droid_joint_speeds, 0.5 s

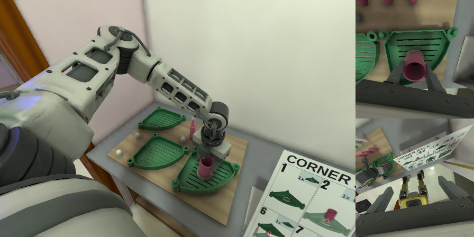R joints 150 22 -120 83 -36 98 -130, 389 -106 507, 0 0 -100, 0 -100 0, 110. L joints 102 39 -126 110 -91 59 -116, 400 168 104, 0 -1 -100, -8 -100 1, 50. Torso joints 467. Base. Head 40 39. Camera 105 55 550, 59 50 -64, 64 -76 0

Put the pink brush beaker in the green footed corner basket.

[0.00, 0.00, 0.00, 0.00, 0.00, 0.00, 0.00, 0.00, -0.03, -0.01, -0.01, -0.01, -0.02, -0.02, 0.01, 0.35, 0.000, 0.000, 0.000, 0.000, 0.00, 0.00]
